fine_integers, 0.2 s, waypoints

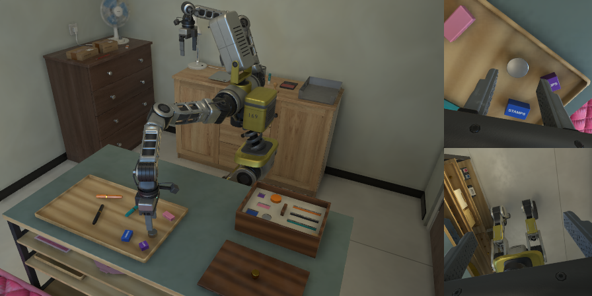R 390 -103 1246, 0 0 -100, 0 -100 0, 110. L 37 749 903, 0 0 -100, -40 92 0, 50. Base. Camera -554 1466 1747, 36 -78 -51, -90 -44 4
38992,-10298,124644,-31414,5,4,11000,3668,74857,90274,-6432,30745,44,5003,0,0,0

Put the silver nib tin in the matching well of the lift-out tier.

38992,-10293,124643,-31417,4,4,11000,3666,74855,88574,-6421,30724,63,5003,-1,1,0
